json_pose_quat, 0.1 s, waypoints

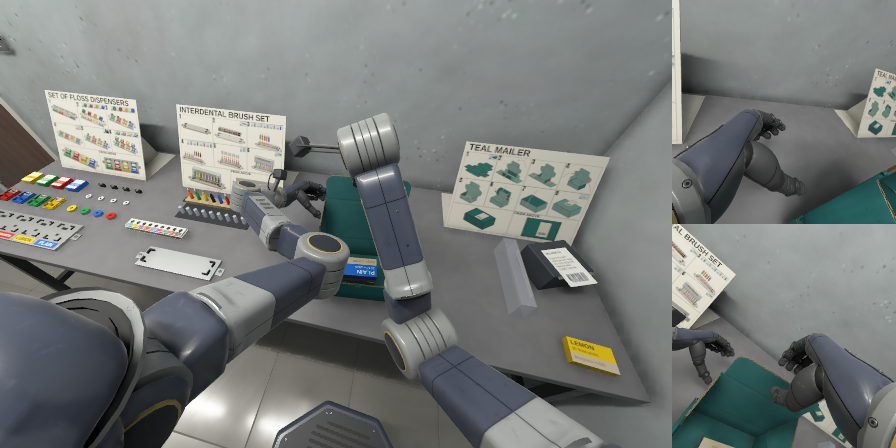R 564 115 318, 28 4 -96, 94 18 28, 35, tips 15 22 124, 21 72 125, 4 72 125, -12 72 121, -28 74 109. L 633 224 126, 13 -79 -60, -99 -16 0, 86, tips 15 4 125, 21 -97 126, 4 -97 125, -13 -97 122, -28 -98 106. Base. Camera 111 26 662, 64 20 -74, 30 -96 0
{"right": {"position": [0.564, 0.115, 0.318], "rotation": [0.095, 0.632, 0.762, 0.105], "gripper": 0.035, "thumb": [0.015, 0.022, 0.124], "index": [0.021, 0.072, 0.125], "middle": [0.004, 0.072, 0.125], "ring": [-0.012, 0.072, 0.121], "little": [-0.028, 0.074, 0.109]}, "left": {"position": [0.633, 0.224, 0.126], "rotation": [0.292, 0.680, -0.579, 0.342], "gripper": 0.086, "thumb": [0.015, 0.004, 0.125], "index": [0.021, -0.097, 0.126], "middle": [0.004, -0.097, 0.125], "ring": [-0.013, -0.097, 0.122], "little": [-0.028, -0.098, 0.106]}, "base": [0.000, 0.000, 0.000]}

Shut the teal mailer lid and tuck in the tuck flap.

{"right": {"position": [0.564, 0.114, 0.318], "rotation": [0.095, 0.632, 0.761, 0.107], "thumb": [0.015, 0.023, 0.124], "index": [0.021, 0.071, 0.125], "middle": [0.004, 0.071, 0.125], "little": [-0.027, 0.075, 0.109]}, "left": {"position": [0.637, 0.183, 0.096], "rotation": [0.331, 0.653, -0.565, 0.380], "thumb": [0.015, 0.003, 0.124], "little": [-0.028, -0.098, 0.105]}}
